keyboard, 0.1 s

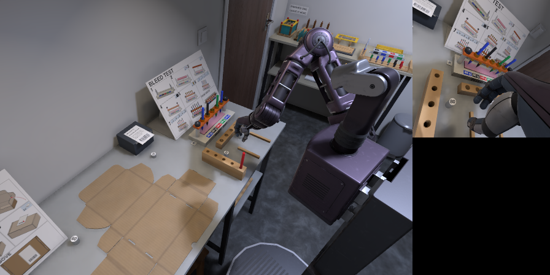R 155 663 714, 0 100 0, -41 0 91, 21, tips 13 23 104, 20 56 105, 5 56 105, -8 34 55, -18 33 50. Base. Camera 843, 2 69 73, 100 -3 0

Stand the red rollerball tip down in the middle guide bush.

> d3 s14 e1
